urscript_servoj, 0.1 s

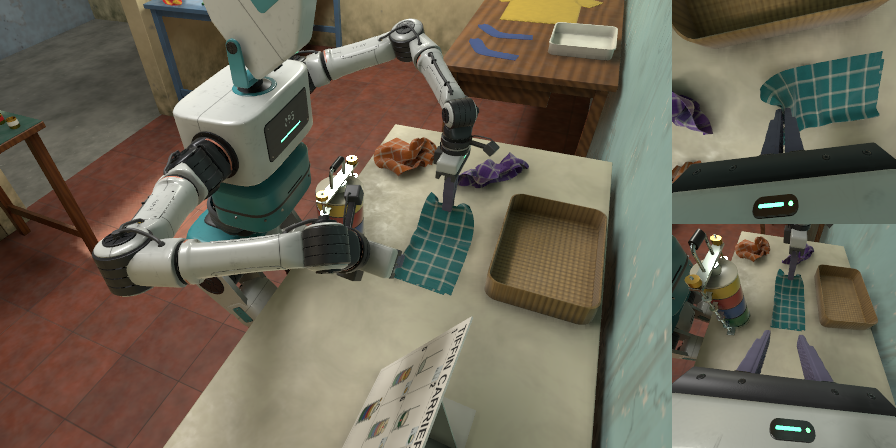R joints 123 69 -113 92 -39 76 -65, 467 -256 228, 8 70 -71, 99 -11 0, 50. L joints 109 23 -113 83 110 -76 50, 517 111 77, 0 -2 -100, -8 -100 2, 4. Torso joints 285. Base. Camera 661 -837 855, -33 67 -66, 92 39 -6
servoj([2.1412, 1.2107, -1.9784, 1.6054, -0.6763, 1.3299, -1.1347]) # right
rq_move(155) # right
servoj([1.8973, 0.3971, -1.9763, 1.4488, 1.9185, -1.3303, 0.8721]) # left
rq_move(247) # left
set_torso([0.285])
set_base([0.000, 0.000, 0.0000])

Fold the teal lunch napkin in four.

servoj([2.1411, 1.2109, -1.9782, 1.6046, -0.6757, 1.3301, -1.1356]) # right
servoj([1.9122, 0.3485, -1.9486, 1.4180, 1.9407, -1.3669, 0.8943]) # left
rq_move(244) # left
set_base([0.000, 0.000, -0.0003])
